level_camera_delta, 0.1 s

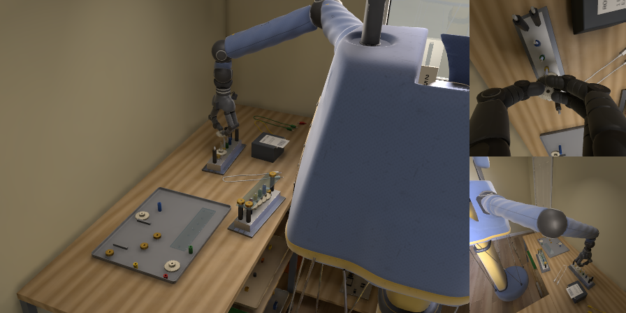R -42 987 1910, 0 100 -1, 73 0 -69, 5, tips 0 -17 158, 15 5 158, -15 17 161. Base. Camera 1127, 0 50 87, 100 -1 0

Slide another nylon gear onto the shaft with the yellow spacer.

R507514514501500500495t500504498i500501500m500493497 B500500500
